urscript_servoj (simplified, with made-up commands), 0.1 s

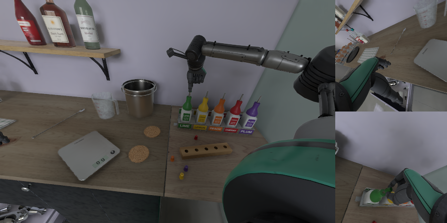R joints -20 112 32 99 71 -84 82, 505 -489 244, 2 -4 -100, 50 -86 5, 2, tips 14 34 124, 17 56 125, 7 45 64, -10 43 57, -22 41 52. L joints 47 21 -15 104 22 -102 19, 572 207 153, 0 0 -100, -100 0 0, 96, tips 15 12 123, 21 -106 124, 4 -106 125, -13 -107 122, -28 -104 102. Torso joints 261. Base. Head -36 29. Camera 121 -53 474, 66 -51 -56, -58 -81 6
right: servoj([-0.3577, 1.9561, 0.5628, 1.7308, 1.2354, -1.4712, 1.4261])
right: rq_move(251)
right: set_thumb([0.014, 0.034, 0.124])
right: set_index([0.017, 0.056, 0.125])
right: set_middle([0.007, 0.045, 0.064])
right: set_ring([-0.010, 0.043, 0.057])
right: set_little([-0.022, 0.041, 0.052])
left: servoj([0.8122, 0.3644, -0.2571, 1.8216, 0.3757, -1.7745, 0.3314])
left: rq_move(0)
left: set_thumb([0.015, 0.012, 0.123])
left: set_index([0.021, -0.106, 0.124])
left: set_middle([0.004, -0.106, 0.125])
left: set_ring([-0.013, -0.107, 0.122])
left: set_little([-0.028, -0.104, 0.102])
set_torso([0.261])
set_base([0.000, 0.000, 0.0000])
set_head([-0.6228, 0.5038])

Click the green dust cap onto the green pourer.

right: servoj([-0.3626, 1.9314, 0.5567, 1.7376, 1.2332, -1.4504, 1.4341])
right: rq_move(254)
right: set_thumb([0.018, 0.062, 0.112])
right: set_index([0.021, 0.028, 0.111])
right: set_middle([0.007, 0.045, 0.063])
right: set_ring([-0.010, 0.042, 0.056])
right: set_little([-0.021, 0.041, 0.051])
set_base([0.000, 0.000, -0.0002])
